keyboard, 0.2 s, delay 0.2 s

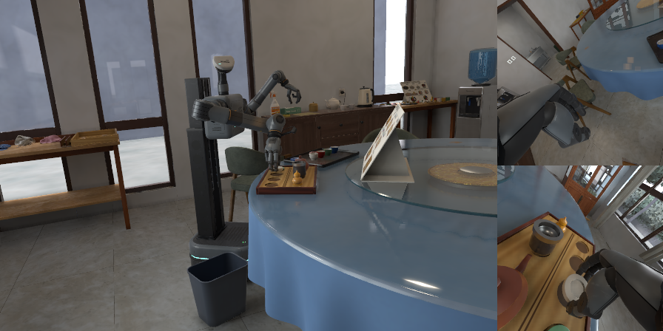R 100 392 1607, 0 100 -1, -33 -1 -94, 50, tips 17 12 124, 27 79 125, 6 78 125, -13 42 57. L 316 166 2614, -1 100 0, -98 -1 18, 22, tips 17 -28 123, 25 -66 125, 6 -66 124, -13 -40 67. Base. Camera 1212, -2 23 97, 100 7 0

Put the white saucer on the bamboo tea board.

R> f6 w1 x15 thumb -1 -3 0 index 1 2 0 middle 0 2 1 ring 0 2 -1
